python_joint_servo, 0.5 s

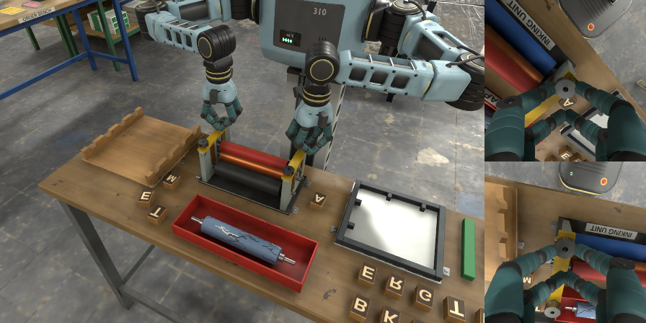R joints 85 40 -82 113 -92 95 150, 421 -110 959, 0 0 -100, -21 98 0, 17, tips 17 -16 130, 19 17 131, -19 4 126, -19 -5 126. L joints 83 44 -80 117 -92 97 -151, 409 130 959, 0 0 -100, -73 68 0, 18, tips 20 17 130, 19 -17 131, -19 -4 126, -19 5 126. Torso joints 679. Base. Camera 1025 273 1469, -65 -35 -67, -46 89 -1
right.servo_j([1.488, 0.701, -1.436, 1.970, -1.603, 1.665, 2.624])
right.gripper.move(0.017)
right.move_thumb(0.017, -0.016, 0.130)
right.move_index(0.019, 0.017, 0.131)
right.move_middle(-0.019, 0.004, 0.126)
right.move_ring(-0.019, -0.005, 0.126)
left.servo_j([1.456, 0.772, -1.403, 2.039, -1.607, 1.688, -2.637])
left.gripper.move(0.018)
left.move_thumb(0.020, 0.017, 0.130)
left.move_index(0.019, -0.017, 0.131)
left.move_middle(-0.019, -0.004, 0.126)
left.move_ring(-0.019, 0.005, 0.126)
torso.move(0.679)
base.move(0.000, 0.000, 0.000)

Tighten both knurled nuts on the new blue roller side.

right.servo_j([1.488, 0.704, -1.435, 1.979, -1.603, 1.666, 2.669])
right.gripper.move(0.000)
right.move_thumb(0.017, -0.018, 0.130)
right.move_index(0.019, 0.016, 0.131)
right.move_middle(-0.019, 0.004, 0.125)
right.move_ring(-0.019, -0.006, 0.126)
left.servo_j([1.456, 0.770, -1.403, 2.037, -1.606, 1.689, -2.674])
left.gripper.move(0.001)
left.move_thumb(0.021, 0.017, 0.130)
left.move_index(0.019, -0.018, 0.131)
left.move_middle(-0.019, -0.003, 0.126)
left.move_ring(-0.019, 0.005, 0.125)
